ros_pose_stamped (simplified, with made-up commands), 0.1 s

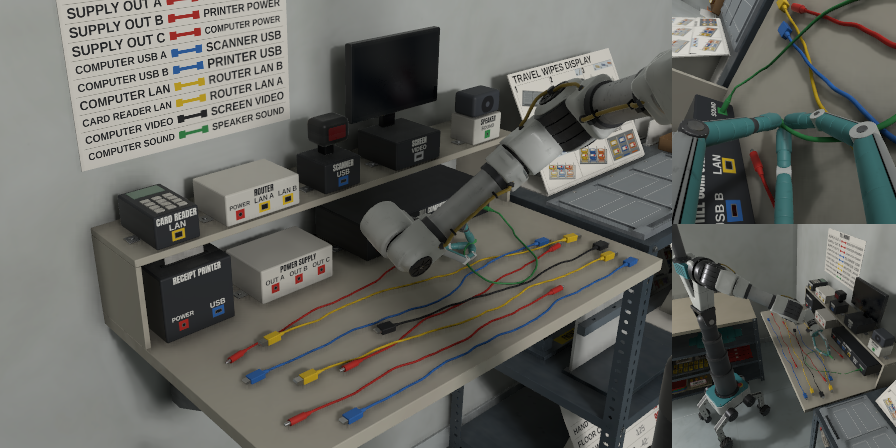R 424 -619 877, -32 -84 -44, 16 41 -90, 3, tips 0 -10 200, 6 3 200, -6 3 200. Base. Camera 107 860 1621, 35 -84 -42, -93 -38 -1
pose: {position: {x: 0.4244, y: -0.6188, z: 0.8768}, orientation: {x: -0.154, y: -0.834, z: 0.520, w: 0.098}}
gripper: {position: 0.0028}
thumb: {thumb_x: 0.0000, thumb_y: -0.0095, thumb_z: 0.1997}
index: {index_x: 0.0061, index_y: 0.0029, index_z: 0.2001}
middle: {middle_x: -0.0061, middle_y: 0.0033, middle_z: 0.2003}
base: {forward: 0.0000, left: 0.0000, turn_left: 0.000}

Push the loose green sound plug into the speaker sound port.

pose: {position: {x: 0.4244, y: -0.6188, z: 0.8769}, orientation: {x: -0.155, y: -0.834, z: 0.520, w: 0.097}}
gripper: {position: 0.0000}
thumb: {thumb_x: 0.0000, thumb_y: -0.0029, thumb_z: 0.1978}
index: {index_x: 0.0012, index_y: -0.0013, index_z: 0.1980}
middle: {middle_x: -0.0010, middle_y: -0.0014, middle_z: 0.1979}
base: {forward: 0.0000, left: 0.0001, turn_left: 0.000}
